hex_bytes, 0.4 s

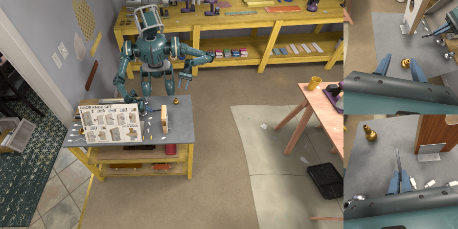R -241 1190 997, 71 70 3, 12 -8 -99, 7. L 25 1100 1153, -29 64 -71, -92 0 38, 50. Base. Camera 1258, -5 78 62, 100 6 0

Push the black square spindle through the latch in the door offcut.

A108325C45A7851542FF78008008008008008008BB800800800
